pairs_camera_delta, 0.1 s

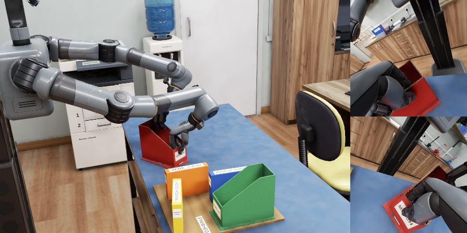R 16 136 1570, -1 92 39, -95 -12 28, 0, tips 20 43 123, 25 59 126, 6 51 124, -13 46 119. L -59 32 1651, -2 91 41, 68 -29 67, 0, tips 18 -41 123, 24 -55 125, 6 -54 124, -13 -53 121. Base. Camera 765, -6 -93 -36

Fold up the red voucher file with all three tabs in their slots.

R: position x=-4 y=-4 z=-1 rotation rx=-1.4 ry=+5.3 rz=-0.9 thumb thumb_x=+2 thumb_y=+30 thumb_z=-15 index index_x=-2 index_y=-21 index_z=-9 middle middle_x=+0 middle_y=-8 middle_z=-4 ring ring_x=+0 ring_y=+0 ring_z=+0 | L: position x=-4 y=+2 z=+3 rotation rx=-2.8 ry=+3.7 rz=-2.1 thumb thumb_x=+3 thumb_y=-28 thumb_z=-14 index index_x=-2 index_y=+20 index_z=-9 middle middle_x=+0 middle_y=+9 middle_z=-5 ring ring_x=+0 ring_y=+4 ring_z=-2 | base forward=+0 left=+0 turn_left=+0.0
